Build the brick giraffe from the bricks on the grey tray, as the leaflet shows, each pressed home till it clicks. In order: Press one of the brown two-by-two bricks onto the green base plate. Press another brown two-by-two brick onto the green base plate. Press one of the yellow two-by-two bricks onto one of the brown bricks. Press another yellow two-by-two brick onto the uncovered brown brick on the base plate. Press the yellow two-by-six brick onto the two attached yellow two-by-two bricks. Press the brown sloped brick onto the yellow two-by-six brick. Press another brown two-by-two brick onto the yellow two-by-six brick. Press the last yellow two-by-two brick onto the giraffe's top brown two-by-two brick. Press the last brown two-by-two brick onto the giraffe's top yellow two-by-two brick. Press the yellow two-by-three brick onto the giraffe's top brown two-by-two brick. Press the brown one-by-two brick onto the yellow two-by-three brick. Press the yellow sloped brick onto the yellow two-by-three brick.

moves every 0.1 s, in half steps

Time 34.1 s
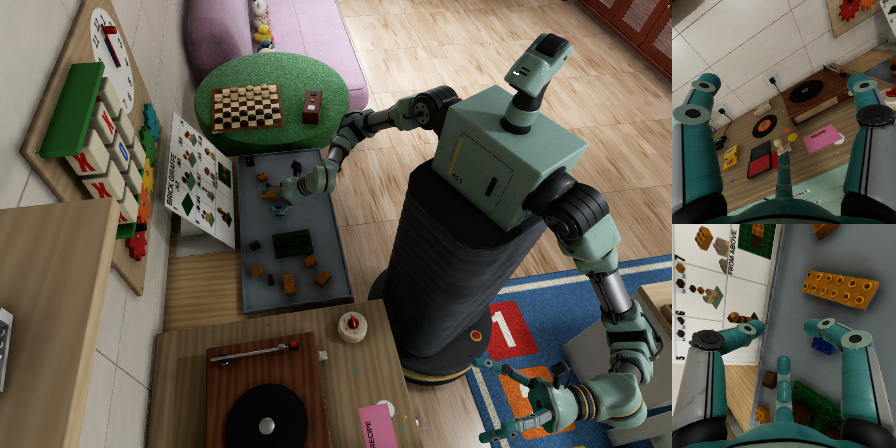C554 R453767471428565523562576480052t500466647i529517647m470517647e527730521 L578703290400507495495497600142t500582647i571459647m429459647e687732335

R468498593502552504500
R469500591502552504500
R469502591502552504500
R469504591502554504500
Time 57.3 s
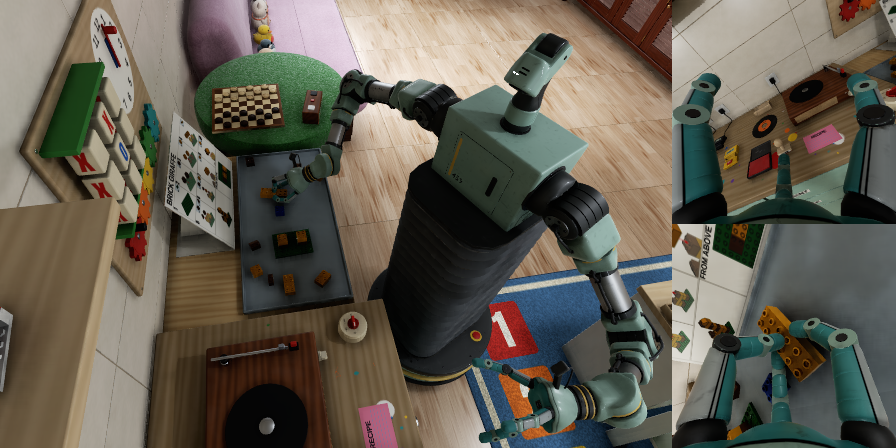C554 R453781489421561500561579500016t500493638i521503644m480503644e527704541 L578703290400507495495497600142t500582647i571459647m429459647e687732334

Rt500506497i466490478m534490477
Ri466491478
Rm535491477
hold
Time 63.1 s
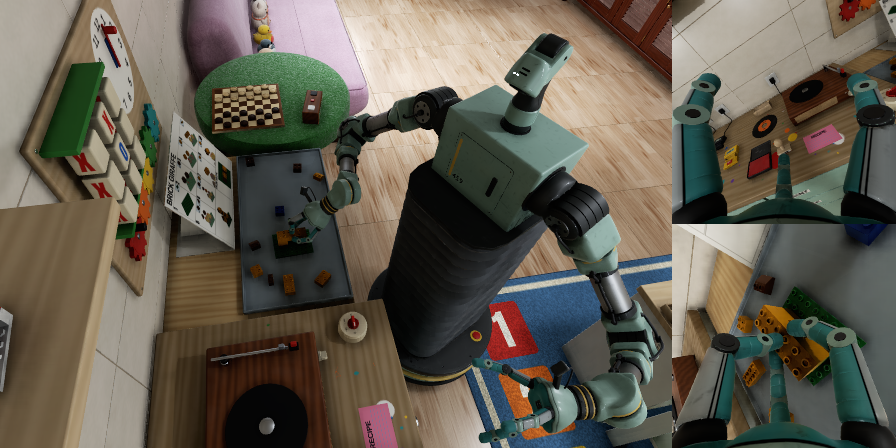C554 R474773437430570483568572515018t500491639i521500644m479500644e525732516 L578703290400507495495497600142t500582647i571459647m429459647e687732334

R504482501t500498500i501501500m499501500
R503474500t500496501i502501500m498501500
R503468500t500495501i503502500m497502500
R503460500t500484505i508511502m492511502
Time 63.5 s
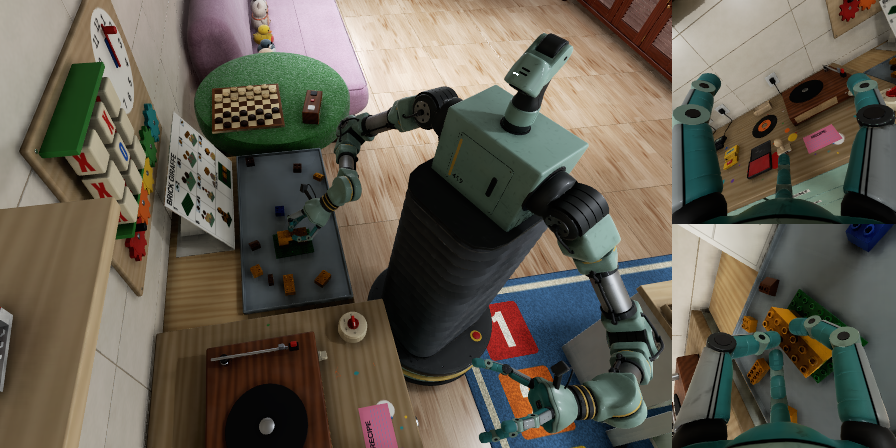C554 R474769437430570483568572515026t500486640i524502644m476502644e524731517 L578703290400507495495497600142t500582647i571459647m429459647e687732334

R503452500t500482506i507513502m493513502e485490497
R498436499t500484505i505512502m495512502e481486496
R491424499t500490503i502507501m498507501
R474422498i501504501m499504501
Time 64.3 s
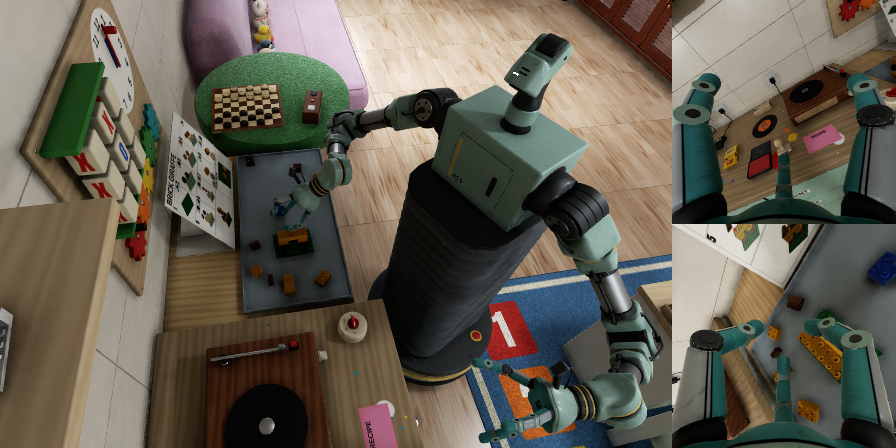C554 R466752438430570483568572515053t500466646i530517647m470517647e517725515 L578703290400507495495497600142t500582647i571459647m429459647e687732335

R486492499m500501500
hold
hold
hold
hold
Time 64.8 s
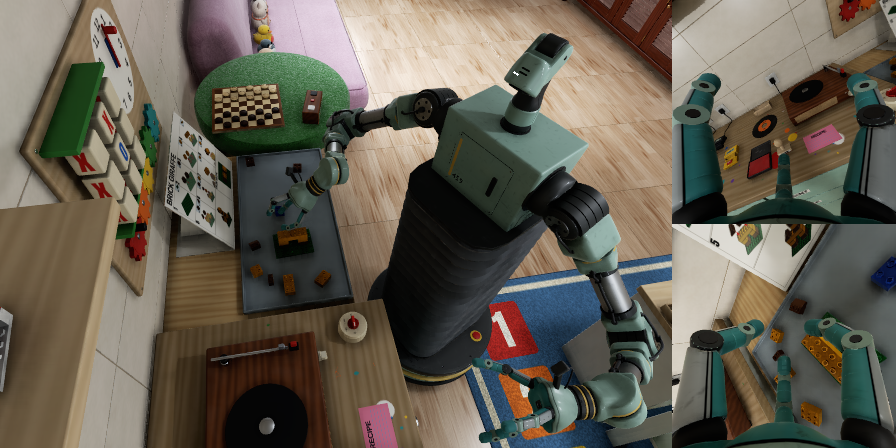C554 R463751438430570483568572515053t500466646i530517647m470518647e516724515 L578703290400507495495497600142t500582647i571459647m429459647e687732335

Re490486503
Re477464508
Re465444511
Re457432511
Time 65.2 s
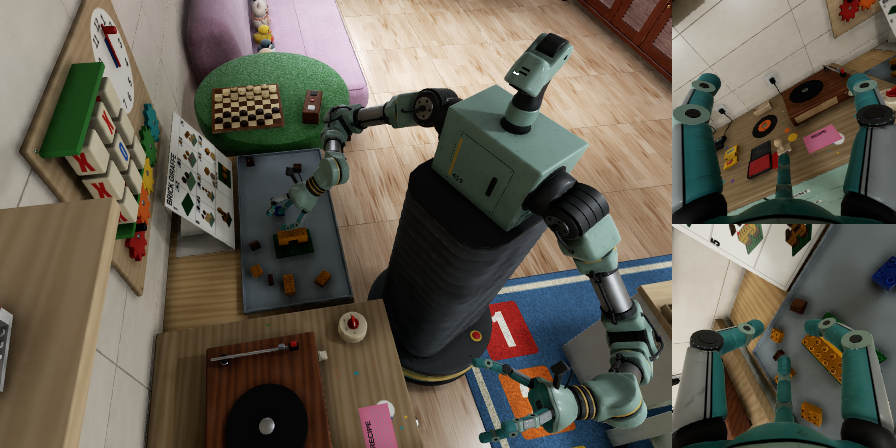C554 R463751437430569483568572515053t500466646i530517647m470518647e513720516 L578703290400507495495497600142t500582647i571459647m429459647e687732335

R506498499e457430508
Re459430505
Re463434503
Re466436500
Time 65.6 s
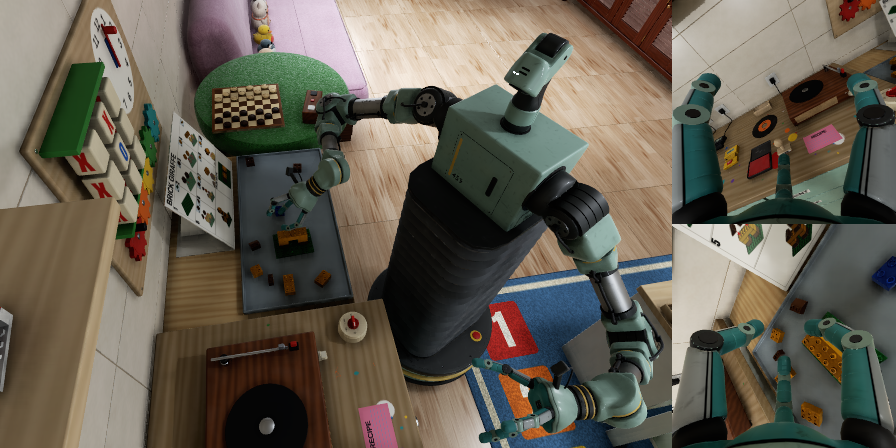C554 R463751437430569483568572515053t500466646i530517647m470518647e507710517 L578703290400507495495497600142t500582647i571459647m429459647e687732335

Re468440499
Re471444496
Re472446495
Re474448491
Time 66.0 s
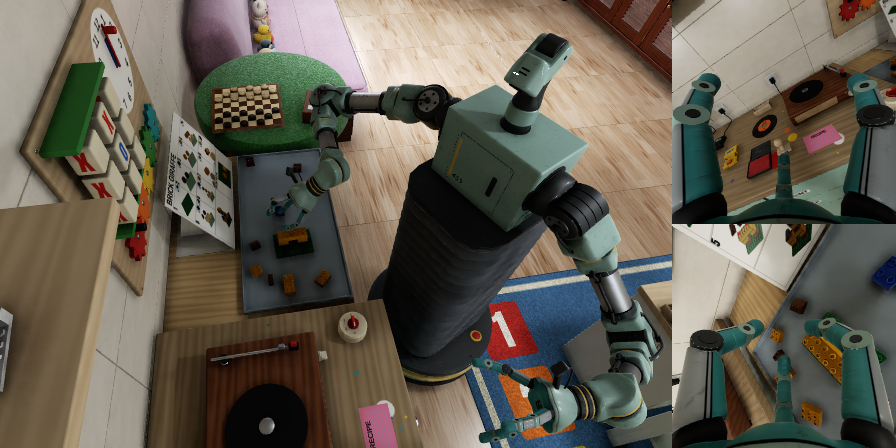C554 R463751437430569483568572515053t500466646i530517647m470518647e502701517 L578703290400507495495497600142t500582647i571459647m429459647e687732335

Re475448490
Re477450491
R504500501e479454488
Re479452488
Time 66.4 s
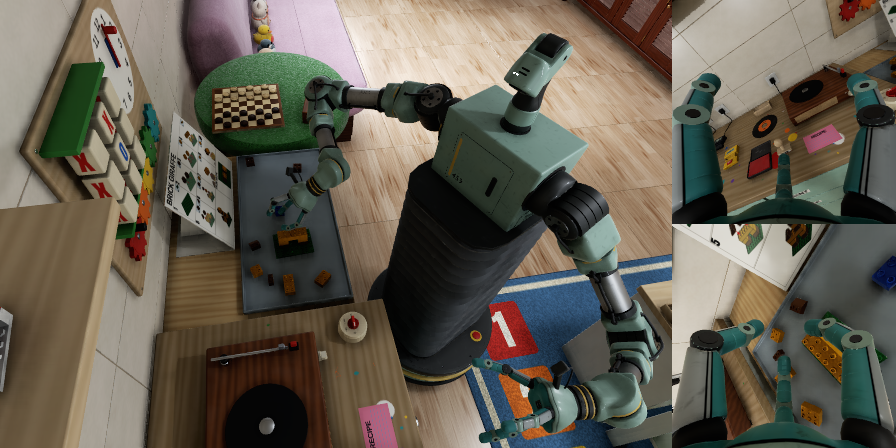C554 R463751437430569483568572515053t500466646i530517647m470518647e499693515 L578703290400507495495497600142t500582647i571459647m429459647e687732335

Re479452485
Re478450482
Re480452480
Re481452479
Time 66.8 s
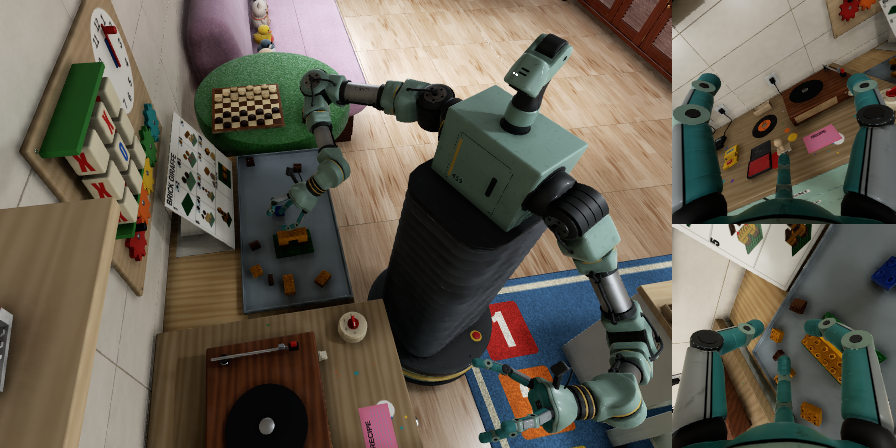C554 R463751438430569483568572515053t500466646i530517647m470518647e496686512 L578703290400507495494497600142t500582647i571459647m429459647e687732335

Re480448476
hold
hold
hold
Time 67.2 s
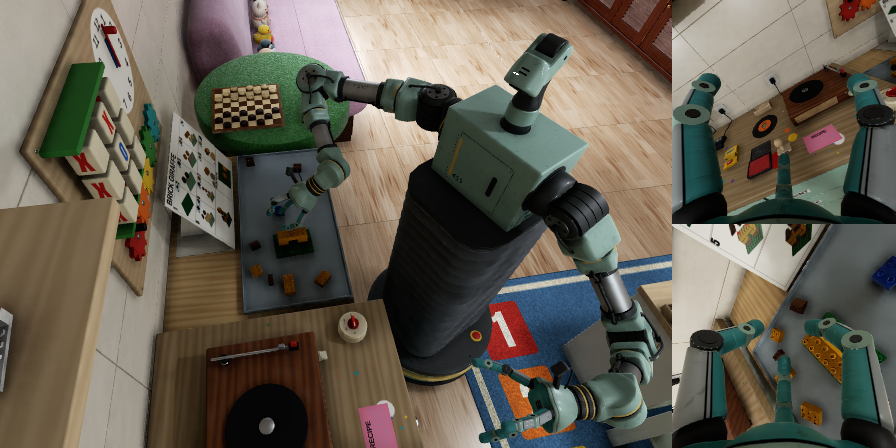C554 R463751437430569483568572515053t500466646i530517647m470518647e493680509 L578703290400507495495497600142t500582647i571459647m429459647e687732335

hold
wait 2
R500492497500504500500m501499500
R492486494501508498500
R487484491501518496500
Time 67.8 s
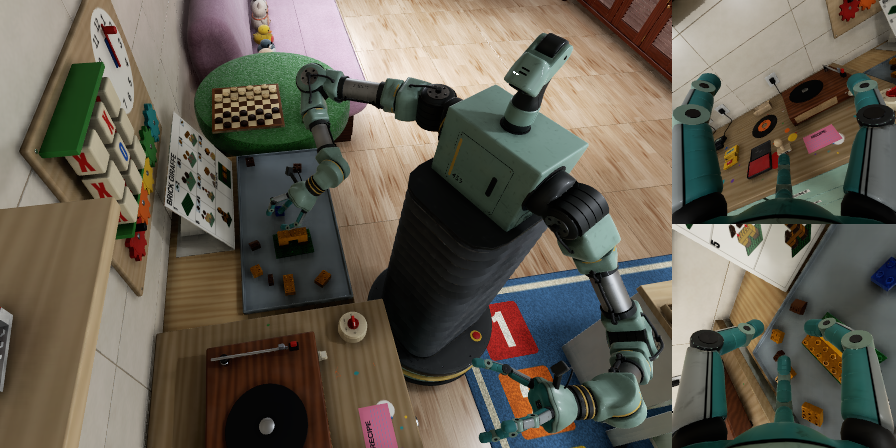C554 R463751438430570484568572514053t500466646i530517647m471517647e493679509 L578703290400507495495497600142t500582647i571459647m429459647e687732335

R482488487502528494500
R481494486501536491500e476488438
R478498486501544491500
R478500486501546491500
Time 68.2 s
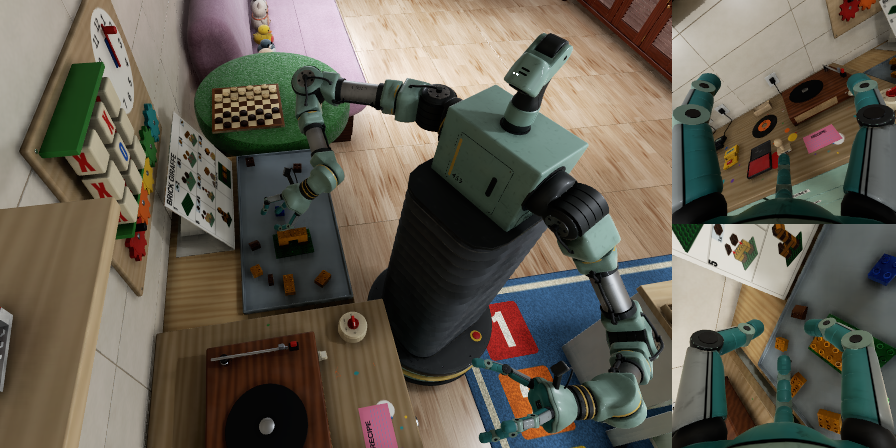C554 R459750436431573496573569503052t500466646i530517647m471517647e490677501 L578704290400507495494497600142t500582647i571459647m429459647e687732335

R478504486500548490500
R478506486500548490500
R479510488500548490500
R481512486498548489500
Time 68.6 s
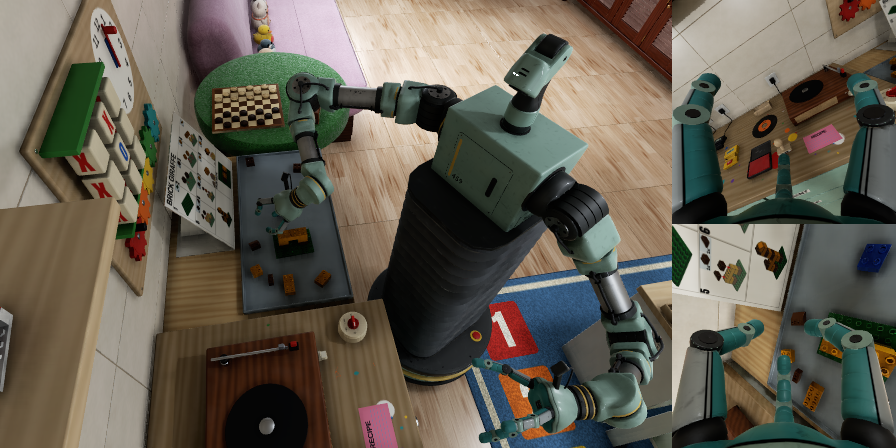C554 R455751435436576511575565486052t500466646i530517647m471517647e487676490 L578703290400507495495497600142t500582647i571459647m429459647e687732335

R481514486497548490500
R481516486497548490500
R479518488496548492500
R480522490494548491500
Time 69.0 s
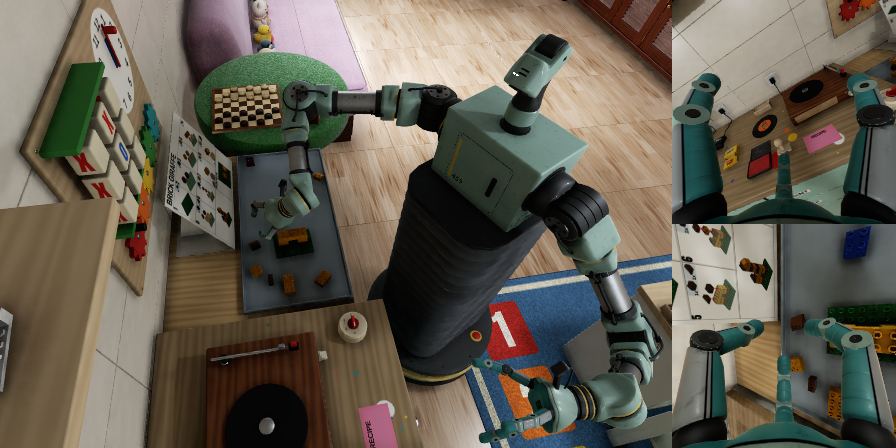C554 R451754433446580527571560463052t500466646i530517647m471517647e485676481 L578703290400507495494497600142t500582647i571459647m429459647e687732335

R480526490494548491500
R480530490494548491500
R478536489493546493500
R478542489493548493500
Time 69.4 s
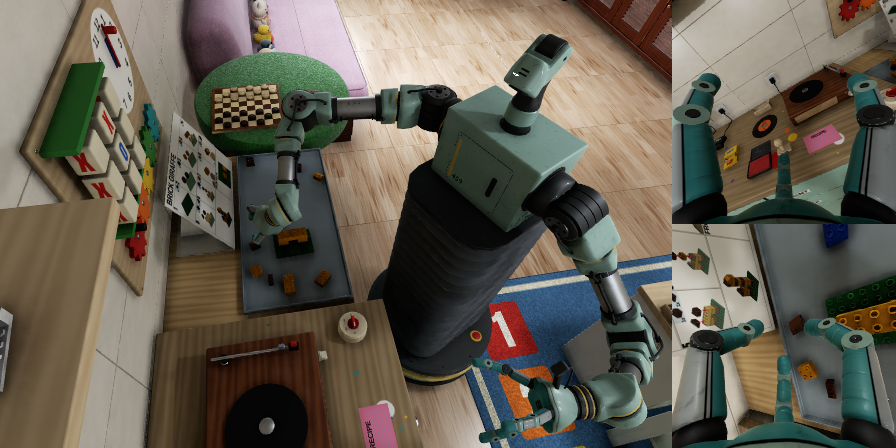C554 R448758432457583536563556446052t500466646i530517647m471517647e485678473 L578703290400507495495497600142t500582647i571459647m429459647e687732335

R478550489492546494500
R480558490492542494500
R483564493494536495500
R489560495495526496500
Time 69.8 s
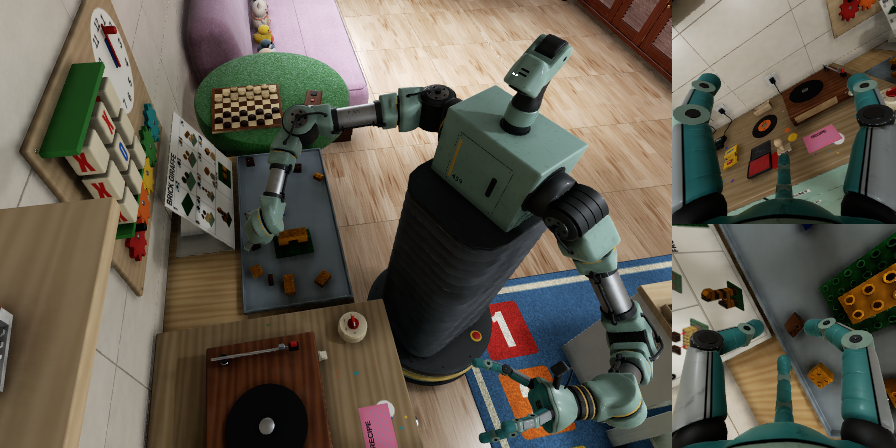C554 R444766431470586542550551430052t500466646i530517647m471517647e486684465 L578703290400507495494497600142t500582647i571459647m429459647e687732335

R495550496
R501530498
R503514500
hold
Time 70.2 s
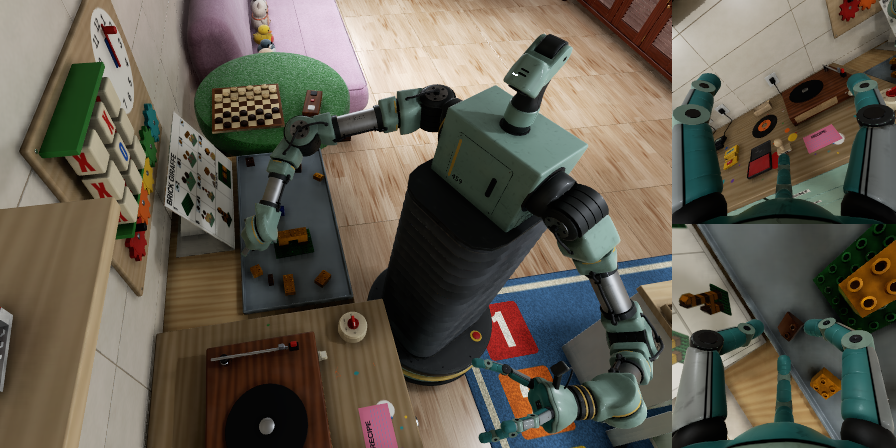C554 R442774430475587543544550425052t500466646i530517647m471517647e487689461 L578703290400507495495497600142t500582647i571459647m429459647e687732335

hold
hold
R502508504
R499520509502502501500
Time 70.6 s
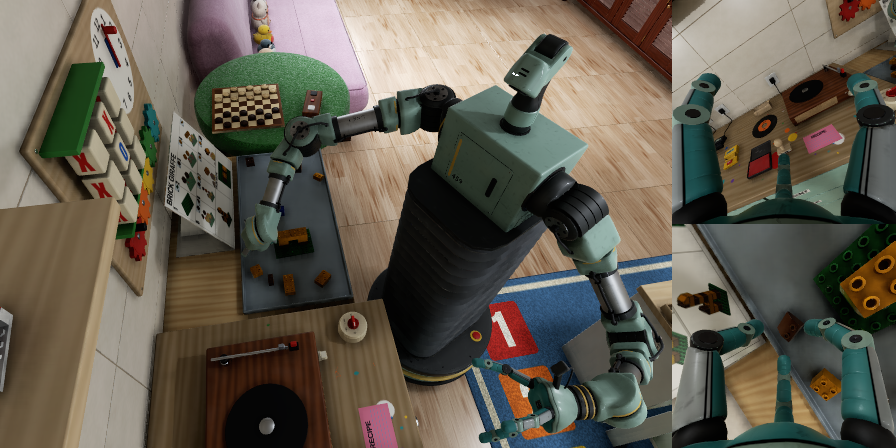C554 R442775430475587543544550425052t500466646i530517647m471517647e487689461 L578703290400507495495497600142t500582647i571459647m429459647e687732335

R497532515
R496536516
R498534516
R499526512
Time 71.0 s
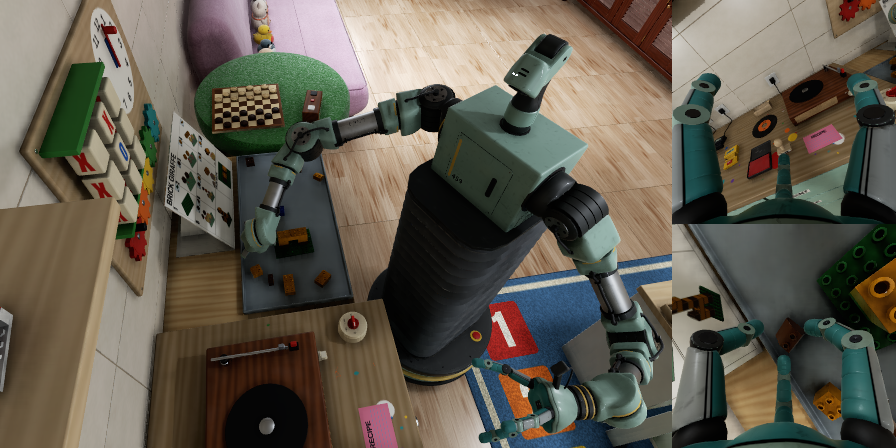C554 R441781433475586544543550425052t500466646i530517647m471517647e488693461 L578703290400507495495497600142t500582647i571459647m429459647e687732335

hold
R504506505
hold
hold
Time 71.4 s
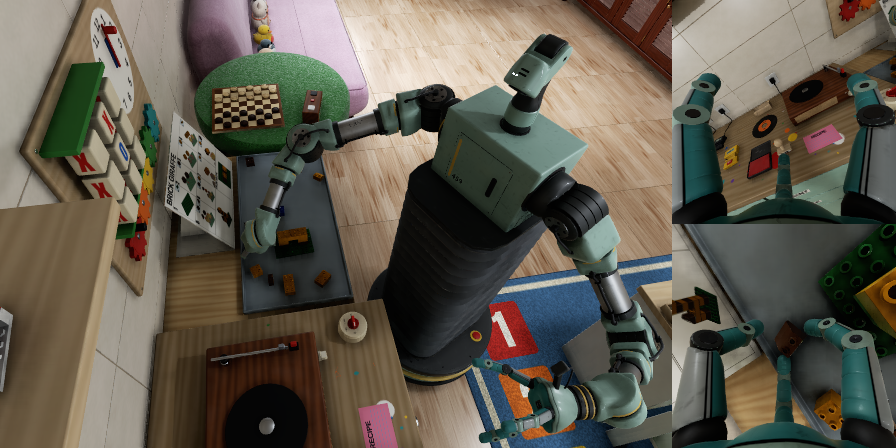C554 R440782434475586544543550425052t500466646i530517647m471517647e488695461 L578703290400507495495497600142t500582647i571459647m429459647e687732335

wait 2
Rt500508500i493496500m508496500
Rt500512500i490494500m511494500
Rt500512500i489494500m511494500
Rt500505500i495497500m505497500
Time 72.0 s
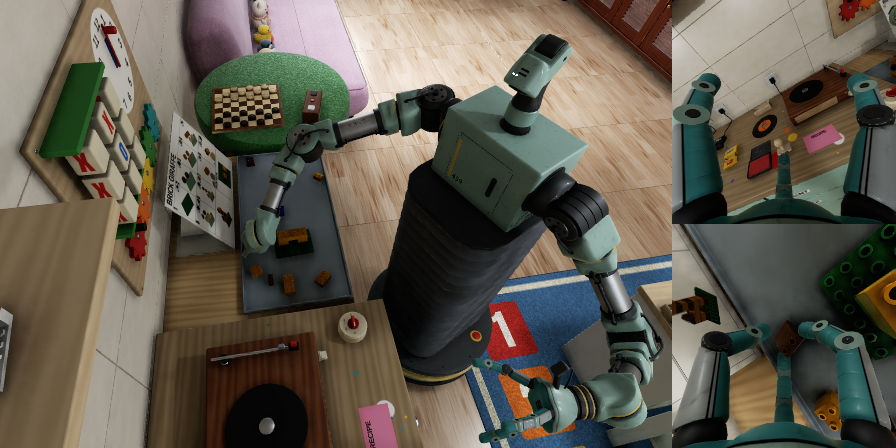C554 R440783434475586544543550425036t500474647i524514647m478513647e488695461 L578703290400507495495497600142t500582647i571459647m429459647e687732335

Rt500502500i498499499m502499499
Rt500506497i489495495m511494494
Rt500514493i478489488m522488487
Rt500522488i468483480m532483479
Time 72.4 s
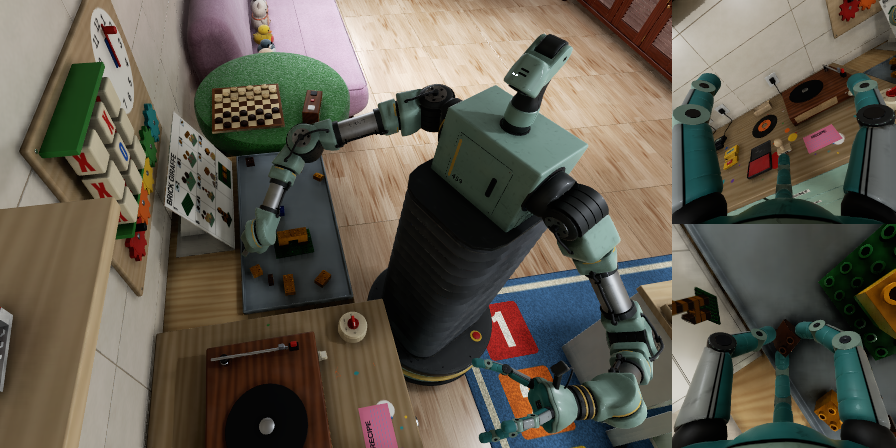C554 R440782434475586544543550425028t500481645i522511646m479509646e488695461 L578703290400507495495497600142t500582647i571459647m429459647e687732335

Rt500521487i464483475m536484474
Rt500515491i465485477m535487477
Ri466486477m534488477
Rt500513493i466487478m534488478
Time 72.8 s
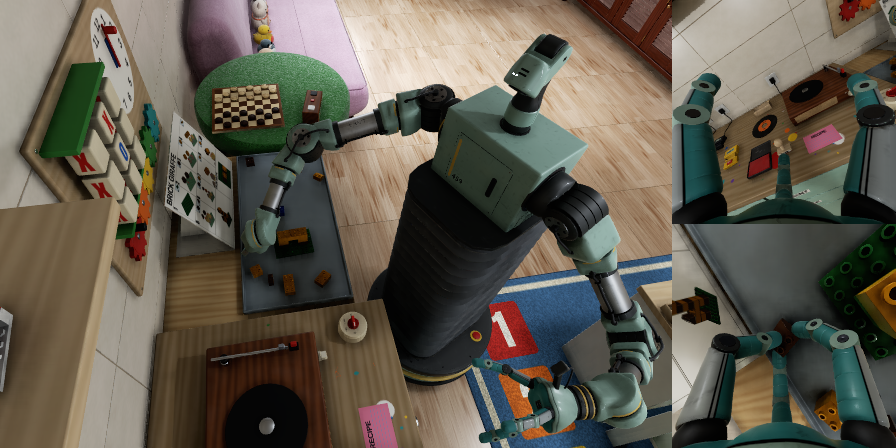C554 R440782434475586544543550425019t500489641i521506645m480504645e488695461 L578703290400507495495497600142t500582647i571459647m429459647e687732335

R506494499
R506490499t500512493i466488479m533489479
R506484499i467488479
R506476502i467488480m533490480
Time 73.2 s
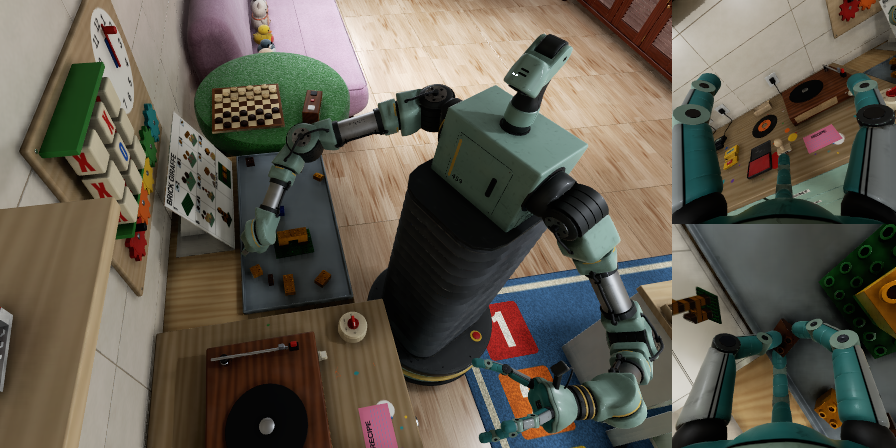C554 R440782434475586544543550425020t500489641i521507645m480504645e488694461 L578703290400507495495497600142t500582647i571459647m429459647e687732335

R509462501499502502500t500511494i468489480m532490480
R512442501499508502500
R519430501500518500500e495466496
R526428502498532499500e495464489
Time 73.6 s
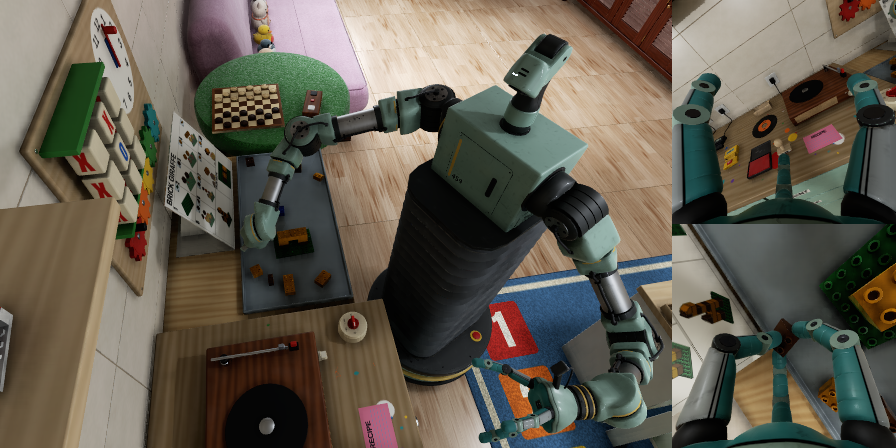C554 R441775434476586544540550423020t500489641i521507645m480504645e487690463 L578703290400507495495497600142t500582647i571459647m429459647e687732335

R533436502498542499500e497468480
R535448503498548499500
R536458504498552499500
R536464504498552499500t500510494i468490481m532491481
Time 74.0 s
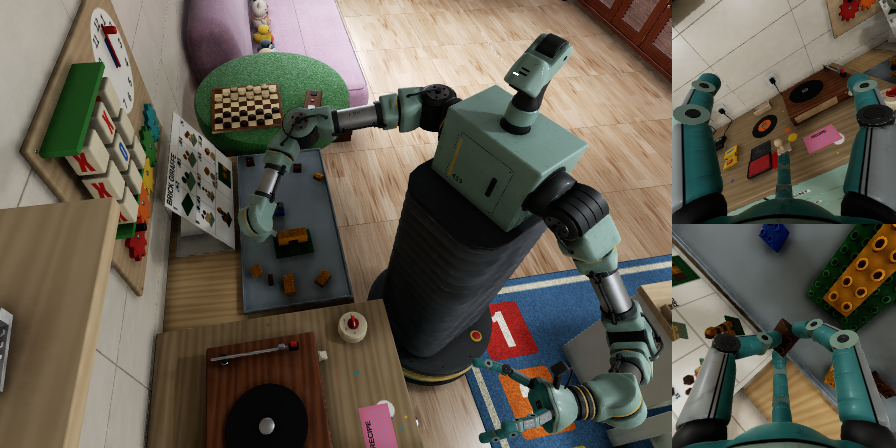C554 R446766434488587547521549415020t500489641i521507645m480504645e486683463 L578703290400507495495497600142t500582647i571459647m429459647e687732335

R538470505498552499500
R536474504500552500500
R539478504500554500500
R538480503498554499500
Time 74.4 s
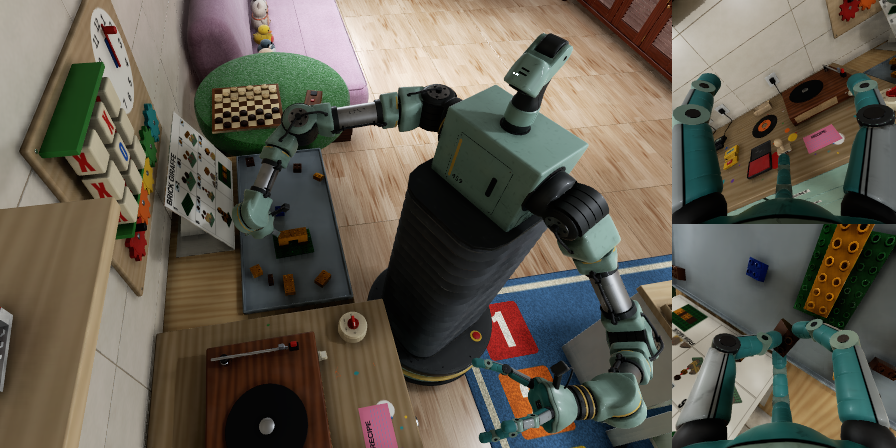C554 R451762435500588548500548412020t500489641i521507645m480504645e485680462 L578703290400507495495497600142t500582647i571459647m429459647e687732335

R538482505498552499500t500510495m533492481
R537484507498552499500
R538488505499552502500
R538488505499552502500t500509495i468491482
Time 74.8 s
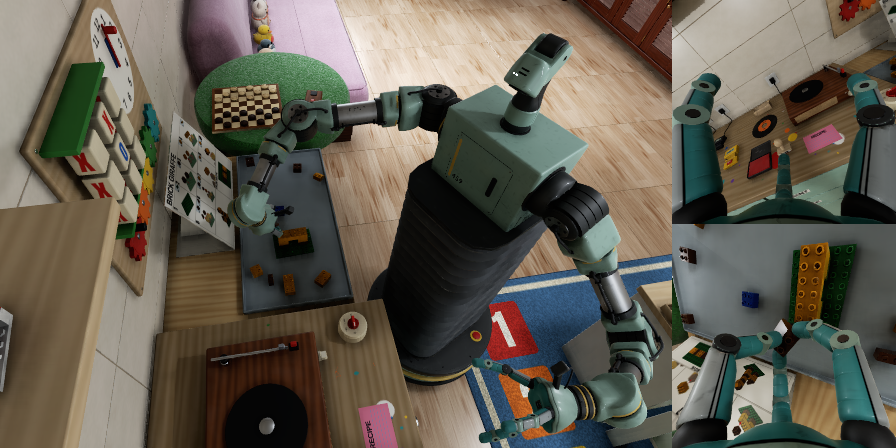C554 R457760436515588545472547417020t500489642i521507645m480505645e485677464 L578703290400507495495497600142t500582647i571459647m429459647e687732335

R538490505499552502500i469491482m531493481
R539492508497554500500t500508496i470492484m531493483
R540494506497554500500t500507496m530494483
R540496506497554500500
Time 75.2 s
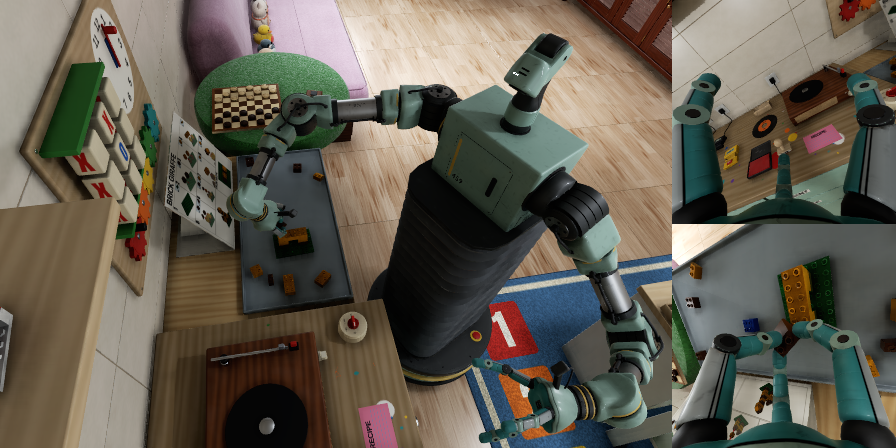C554 R462759436525589539452546426020t500489642i521507645m480505645e485675468 L578703290400507495495497600142t500582647i571459647m429459647e687732335

R540498506499552502500i471493485m530494484
R540500506499552502500t500506497m530495484
R540502506500552500500
R541504508500552500500t500505497m529495484
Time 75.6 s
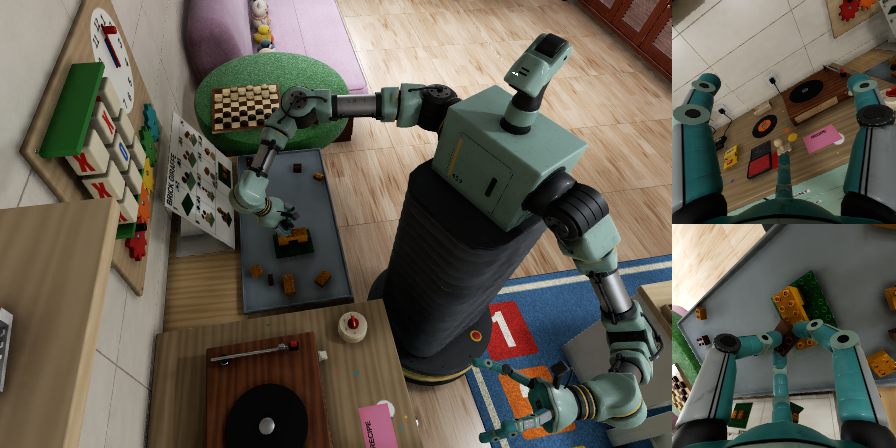C554 R468759437534589529432545442020t500489642i521508645m480505645e485674474 L578703290400507495495497600142t500582647i571459647m429459647e687732335

R541506508499552502500i472493485m529495485
R541508508499552502500
R540512506499548502500
R537516507499544502500i471493484m530495484
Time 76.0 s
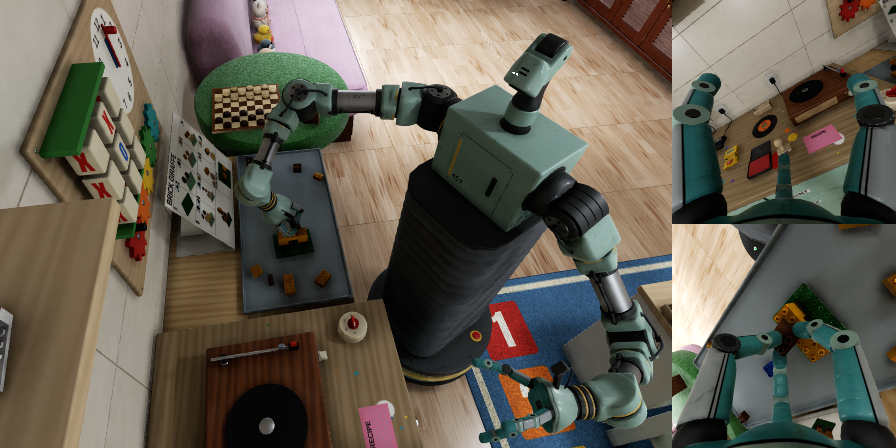C554 R474760438541590518418545463020t500489642i521507645m480505645e485674482 L578703290400507495495497600142t500582647i571459647m429459647e687732335

R533518506500534500500m530495483
R526520504500524500500i470492484
R520518502
R514512501
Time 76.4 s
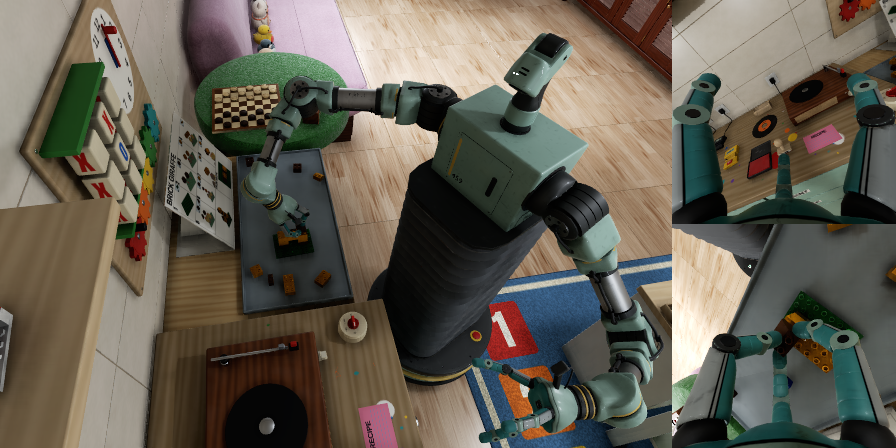C554 R478763438543590511413544478020t500489641i521507645m480505645e486675486 L578703290400507495495497600142t500582647i571459647m429459647e687732335

Re499510487
Ri470493484
Rt500505498
hold
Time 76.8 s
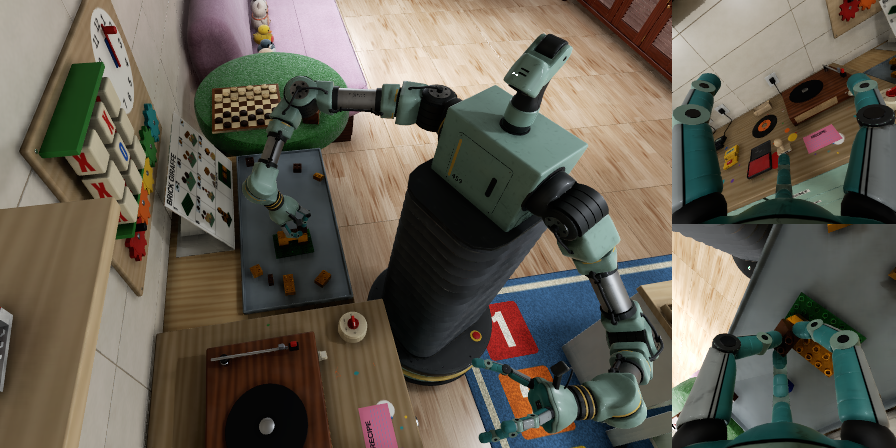C554 R479764438543590510413544480020t500489642i521507645m480505645e486675486 L578703290400507495495497600142t500582647i571459647m429459647e687732335

hold
R503504502496496499500t500504498m530496484
R501510506491492499500i472494485m529496485
R501512506491492499500t500503499i472494486m529497486
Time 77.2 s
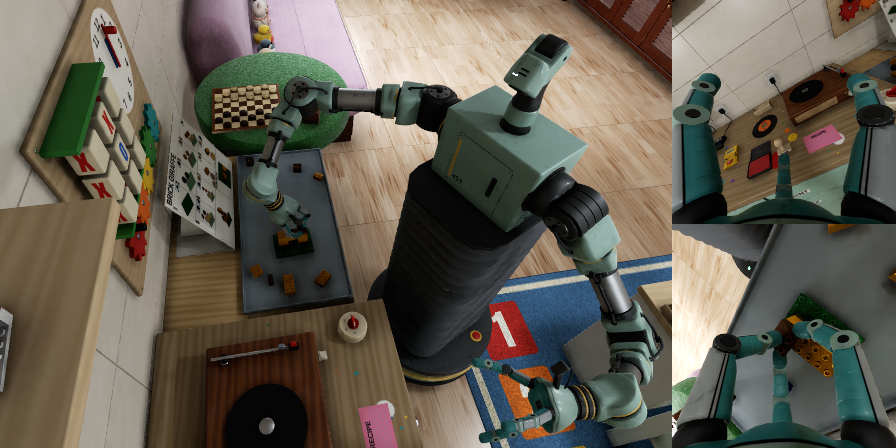C554 R479765438543590509413544477020t500489642i521508645m480505645e486676487 L578703290400507495495497600142t500582647i571459647m429459647e687732335

R502510504t500502499i473494487m528497486
R503508502i473495487
R504506501500498500500t500502499i474495487m527498487
R504506501t500501499
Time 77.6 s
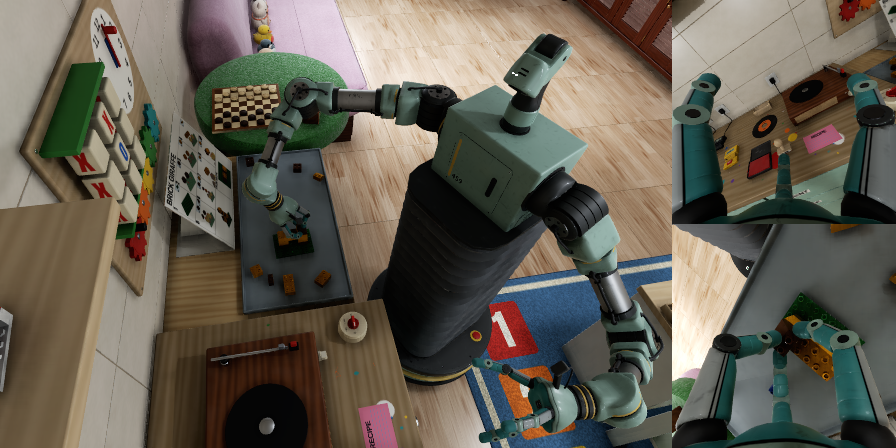C554 R479767439544590508414544474020t500488642i521508646m480505645e486677487 L578703290400507495495497600142t500582647i571459647m429459647e687732335

R504508501i475496488
R503514500
R500520500t500502499i472494486m528497486
R500526500t500504498i469492483m531495483
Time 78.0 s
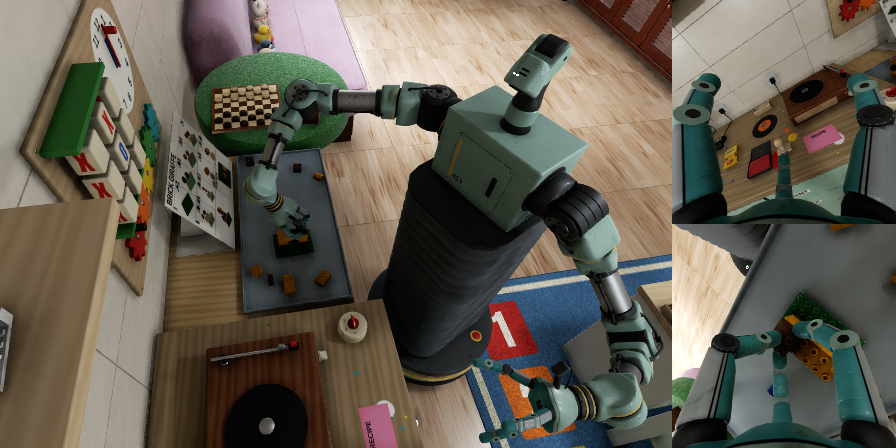C554 R478767439544590508414544474021t500488642i521507645m480505645e486678486 L579703290400507495495497600142t500582647i571459647m429459647e687732335

R500530500t500506498i467491481m533494481
R500530500t500509496i466491479m535495479
R500532500t500517490i467488479m533490479
Rt500519489i466488477m535490477
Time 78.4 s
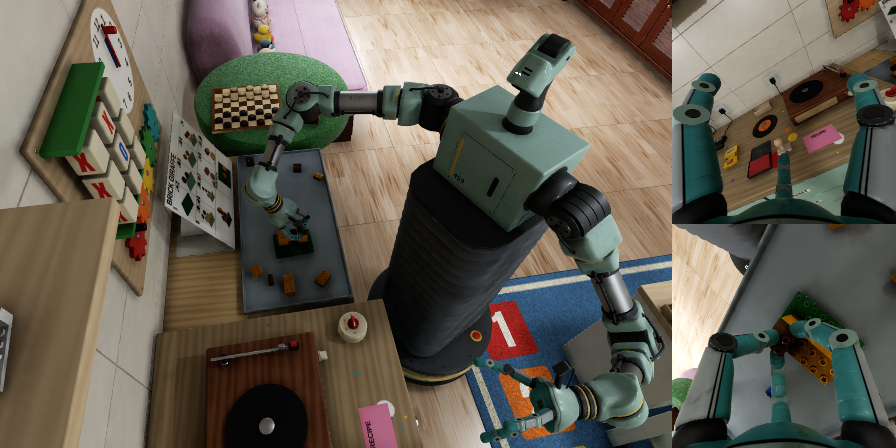C554 R478769438544590508414544474021t500485642i521504644m480501643e486679485 L579703291400507495495497600142t500582647i571459647m429459647e687732334

R502528501i465488477m535490477
R505512504
R508498503
R509496504
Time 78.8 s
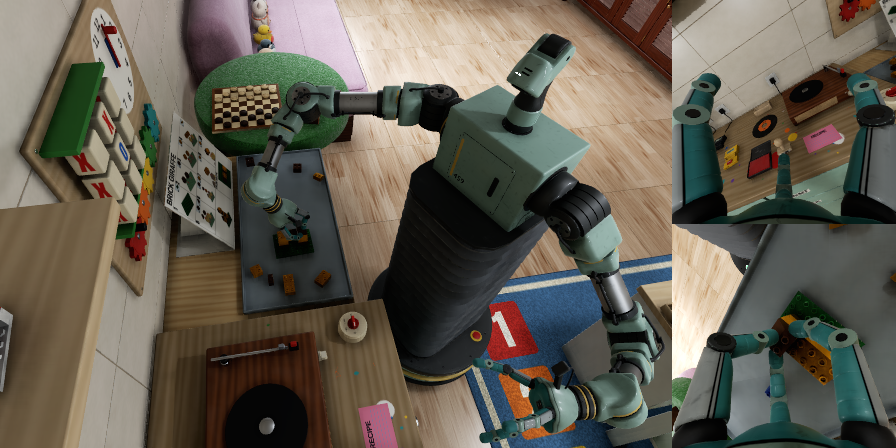C554 R478769438544589508415545474021t500485642i521503644m480500643e486679485 L579704290400507495494497600142t500582647i571459647m429459647e687732334

hold
hold
hold
Ri465487476m536489476
